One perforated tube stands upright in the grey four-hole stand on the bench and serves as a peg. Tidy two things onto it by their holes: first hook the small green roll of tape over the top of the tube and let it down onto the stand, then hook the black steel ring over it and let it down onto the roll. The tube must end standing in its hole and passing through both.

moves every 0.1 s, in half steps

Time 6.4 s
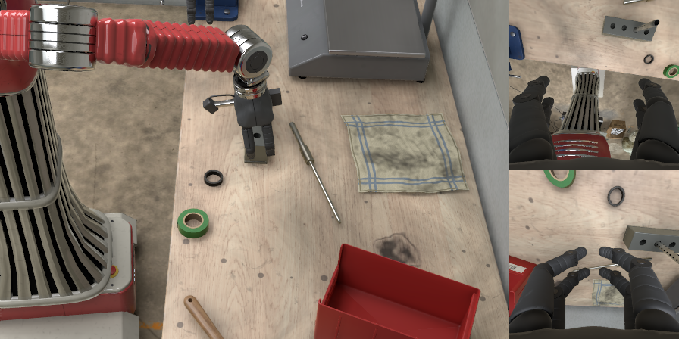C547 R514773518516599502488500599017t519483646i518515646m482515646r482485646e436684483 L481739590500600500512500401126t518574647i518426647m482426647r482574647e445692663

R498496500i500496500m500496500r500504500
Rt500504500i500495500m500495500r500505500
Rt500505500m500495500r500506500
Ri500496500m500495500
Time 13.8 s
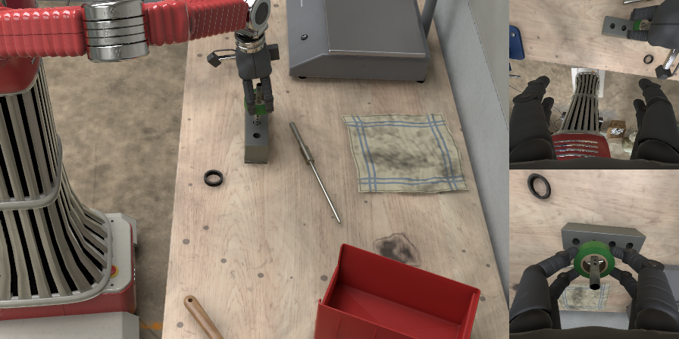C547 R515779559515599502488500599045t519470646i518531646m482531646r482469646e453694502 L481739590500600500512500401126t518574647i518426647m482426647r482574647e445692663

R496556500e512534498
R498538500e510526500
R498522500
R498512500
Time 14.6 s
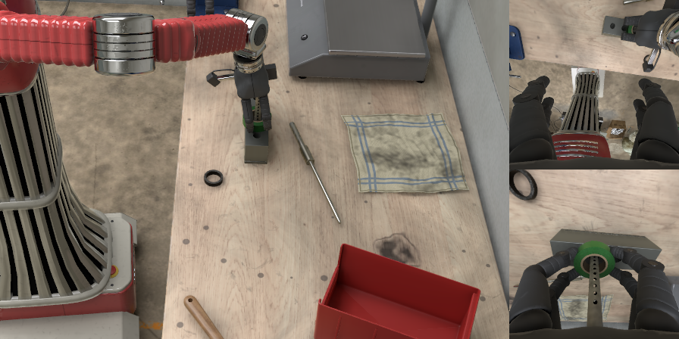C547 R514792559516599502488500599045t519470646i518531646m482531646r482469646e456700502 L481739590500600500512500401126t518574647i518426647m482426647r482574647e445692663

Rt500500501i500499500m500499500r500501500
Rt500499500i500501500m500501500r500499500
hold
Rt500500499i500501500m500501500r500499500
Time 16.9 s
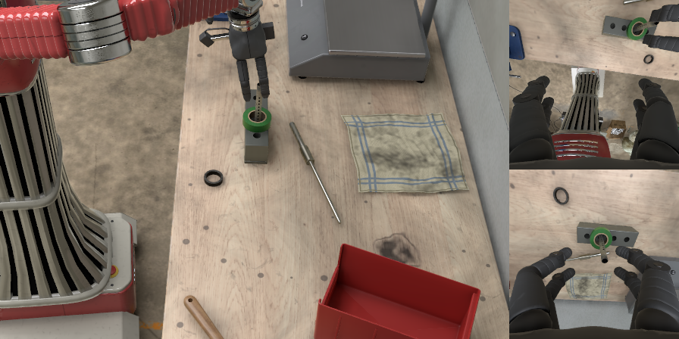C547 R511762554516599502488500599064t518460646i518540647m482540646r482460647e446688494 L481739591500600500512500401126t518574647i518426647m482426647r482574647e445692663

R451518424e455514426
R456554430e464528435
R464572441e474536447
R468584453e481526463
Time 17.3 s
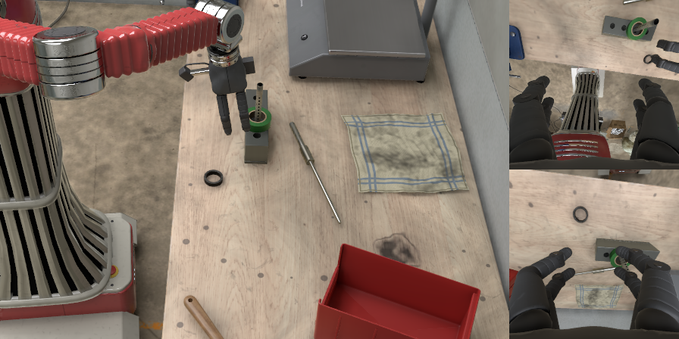C547 R501774538516599502488500599064t518460646i518540647m482540646r482460647e438693480 L481739590500600500512500401126t518574647i518426647m482426647r482574647e445692663

R471588459e487518476
R475590463500500498500e495520484
R479594469e504512498
R487582480
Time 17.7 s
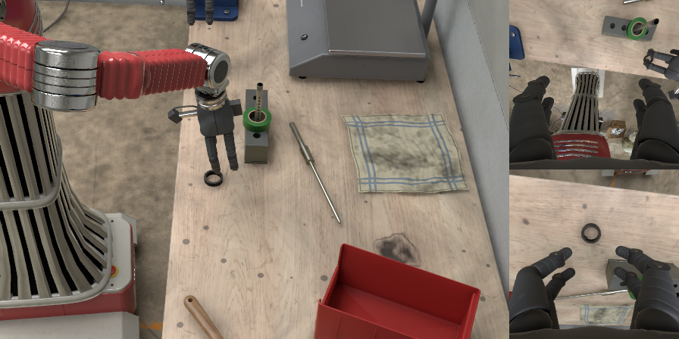C547 R497794531516599502488500599064t518460646i518540647m482540646r482460647e437696477 L481739590500600500512500401126t518574647i518426647m482426647r482574647e445692663

R492560492
R496540496
R496522498500500498500
R498510500
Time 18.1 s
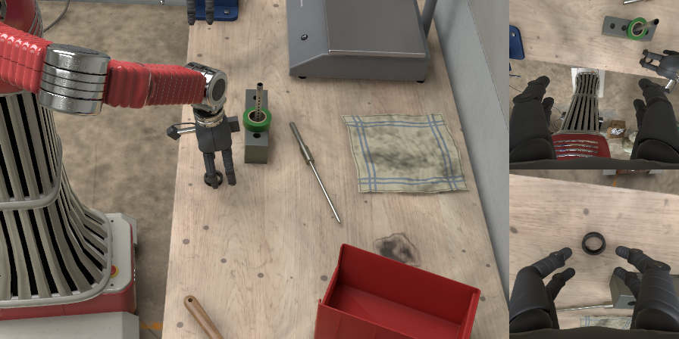C547 R496803530517599502488500599064t518460646i518540647m482540646r482460647e439699478 L481739590500600500512500401126t518574647i518426647m482426647r482574647e445692663

R498504500
R500500500
hold
hold
hold
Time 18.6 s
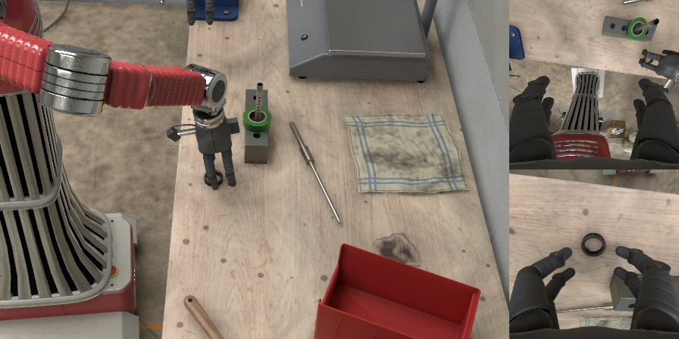C547 R496803530517598502488500599064t518460646i518540647m482540646r482460647e440700478 L481739590500600500512500401126t518574647i518426647m482426647r482574647e445692663

R498506500t500503500i500497500m500496500r500503500
R498516500t500507500i500493500m500493500r500507500
R496518500t500510500i500490500m500490500r500510500
R498514500t500511500i500488500m500489500r500512500
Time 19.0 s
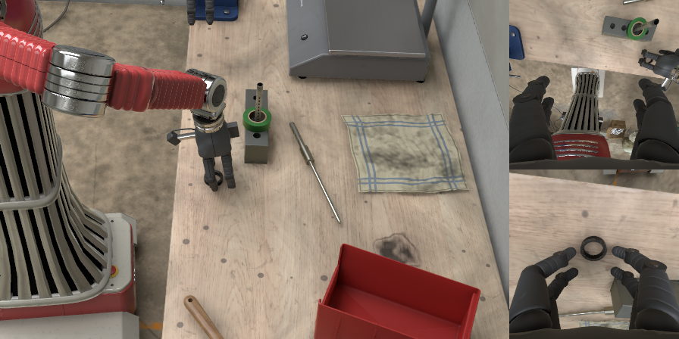C547 R496807530517599502488500599049t518468646i518533647m482533646r482467647e441701479 L481739590500600500512500401126t518574647i518426647m482426647r482574647e445692663

R498506500t500511500i500488500m500488500r500512500
Rt500505500i500496500m500495500r500504500
Rt500504499i500493499m500494499r500506499
Rt500508497i500486496m500489496r500512496
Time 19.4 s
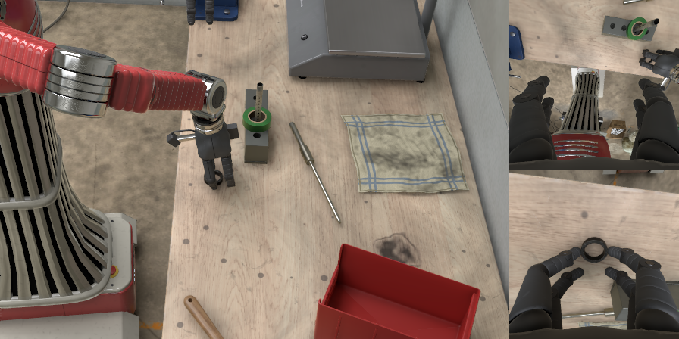C547 R496807530517599503488500599037t518474646i518527647m482524646r482476646e441701479 L481739590500600500512500401126t518574647i518426647m482426647r482574647e445692663

Rt500513496i500479493m500482494r500519494
Rt500513496r500515495
Rt500516495i500478493m500489496r500511496
Rm500495499r500505499
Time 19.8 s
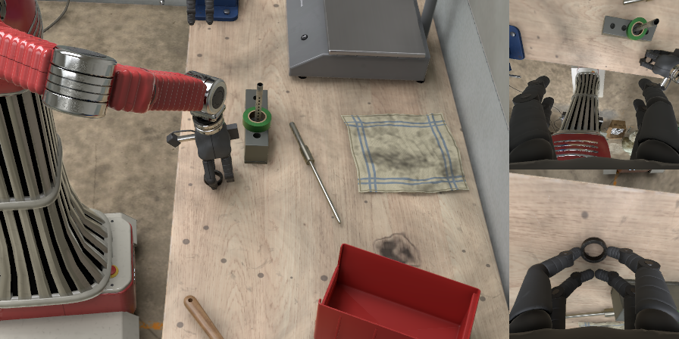C547 R496807530517599502488500599034t518475646i518525646m482508640r482493641e441701479 L481739590500600500512500401126t518574647i518426647m482426647r482574647e445692663

hold
hold
R498480502
R500460502
R506434508
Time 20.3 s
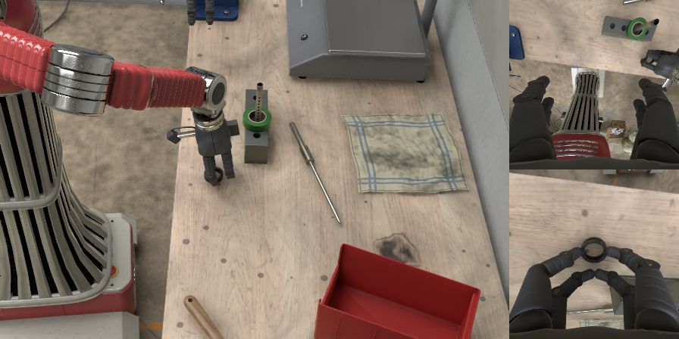C547 R496804530517598502488500599034t518475646i518526646m482507641r482493641e440699478 L481739590500600500512500401126t518574647i518426647m482426647r482574647e445692663

R509416514e486470499
R515408525e492468508
R521404531e497464518
R525404535e503462526
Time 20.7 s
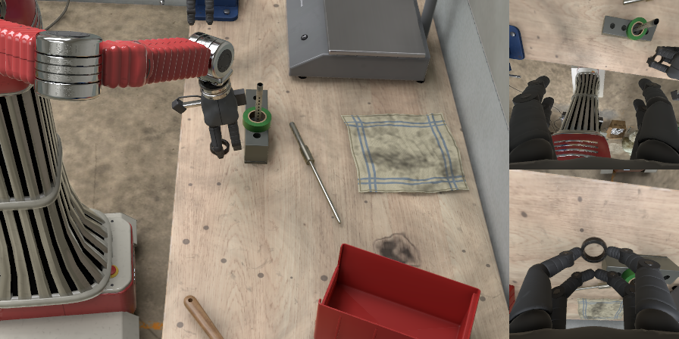C547 R500785535517598502488500599034t518475646i518526646m482507641r482493641e438692480 L481739590500600500512500401126t518574647i518426647m482426647r482574647e445692663

R529404539e507464530
R532412545e515468541
R536422553e522472551
R544438562e532478561
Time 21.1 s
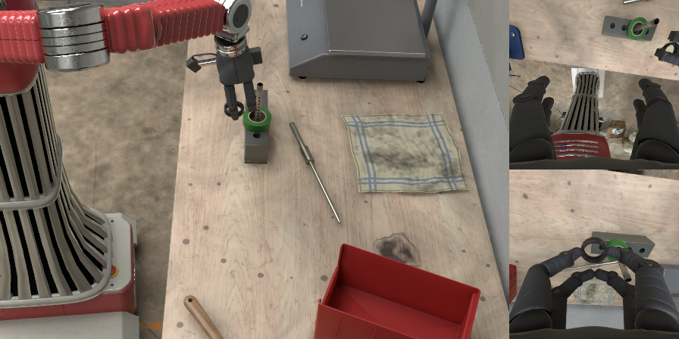C547 R507767545517599502488500599034t518475646i518526646m482507641r482493641e441685488 L481739590500600500512500401126t518574647i518426647m482426647r482574647e445692663

R550458568e540488569
R544482560e538502561
R536496549e537524541
R523500533e529534519
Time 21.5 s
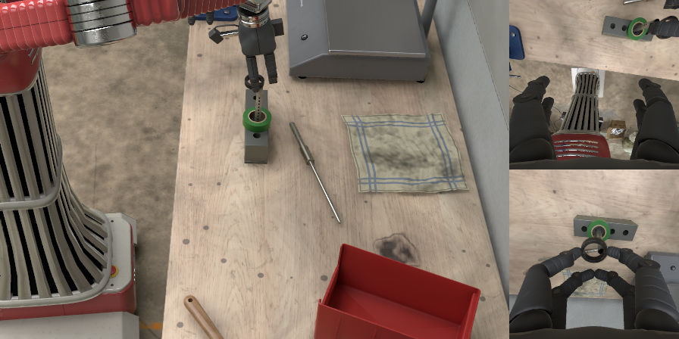C547 R517762558517599502488500599034t518475646i518526646m482507641r482493641e449685501 L481739591500600500512500401126t518574647i518426647m482426647r482574647e445692663

R513500518e520530507
Re508516500
hold
hold
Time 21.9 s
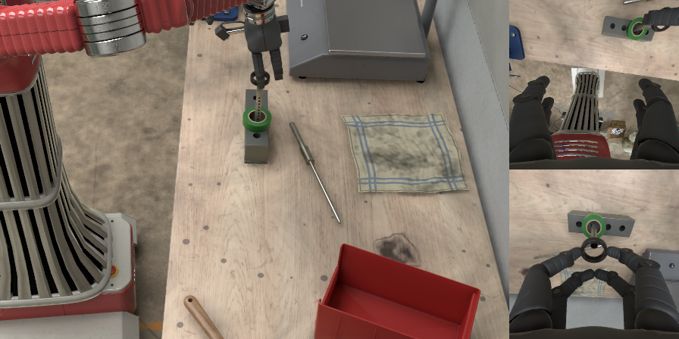C547 R519762560517599502488500599034t518475646i518526646m482507641r482493641e451689502 L481739590500600500512500401126t518574647i518426647m482426647r482574647e445692663

hold
R498498500
hold
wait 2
R498510500
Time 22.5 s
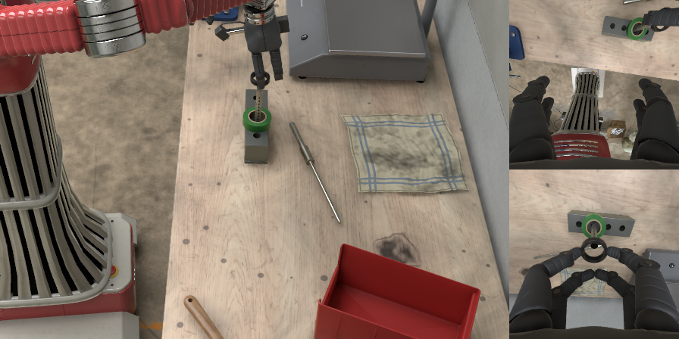C547 R519763560517598502488500599034t518475646i518526646m482507641r482493641e451689501 L481739590500600500512500401126t518574647i518426647m482426647r482574647e445692663

R498526500
R498544500
R498556500
R498566500e514532501
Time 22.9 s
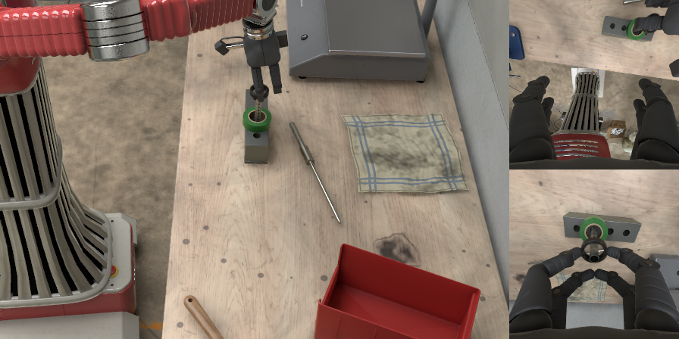C547 R519773560517599502488500599034t518475646i518526646m482507641r482493641e453692502 L481739590500600500512500401126t518574647i518426647m482426647r482574647e445692663

R498572500e516540499
R498566498e514538499
R498548498e510528500
R496530500e506518500
